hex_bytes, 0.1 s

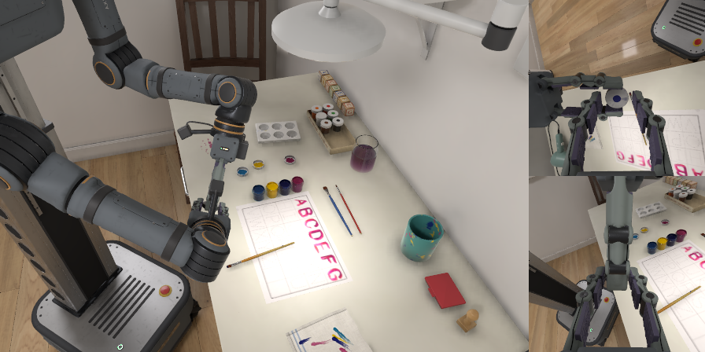R -113 661 566, -8 49 87, 97 25 -5, 35. L -109 651 584, -24 83 -50, -8 49 87, 48. Camera 838, 0 71 71, 100 0 0

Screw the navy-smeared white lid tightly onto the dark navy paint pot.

800800800800800800D0C800800800800800800D09
